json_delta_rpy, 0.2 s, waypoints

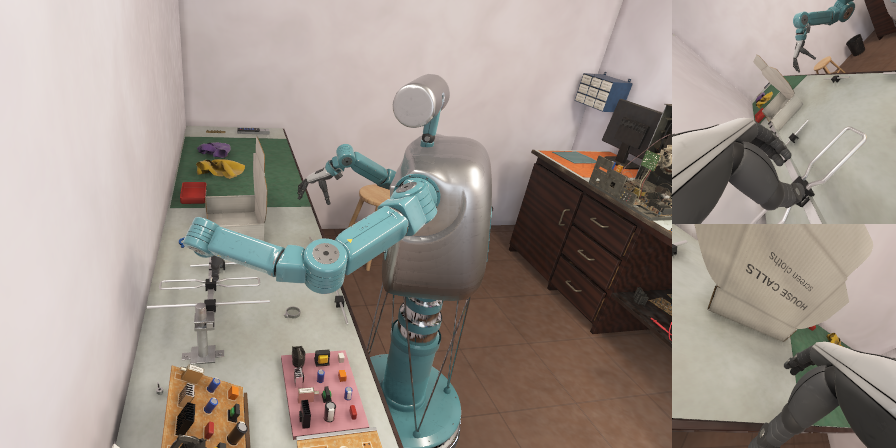R 492 -282 102, 0 0 -100, 100 0 0, 96, tips 15 -12 123, 21 106 124, 4 106 125. L 545 391 172, 6 -13 -99, -39 91 -15, 38, tips 15 -21 124, 21 -73 126, 4 -74 126. Base. Camera 22 1313 886, 20 -86 -47, -96 -27 9

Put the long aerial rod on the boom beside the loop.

{"left": {"position": {"x": -26.6, "y": -19.9, "z": 5.7}, "rotation": {"roll": 0.9, "pitch": 0.7, "yaw": -8.6}, "thumb": {"thumb_x": -0.1, "thumb_y": 0.0, "thumb_z": 0.0}, "index": {"index_x": 0.0, "index_y": -0.1, "index_z": 0.0}, "middle": {"middle_x": 0.0, "middle_y": -0.1, "middle_z": 0.0}}, "base": {"forward": 0.1, "left": 0.0, "turn_left": 0.0}}
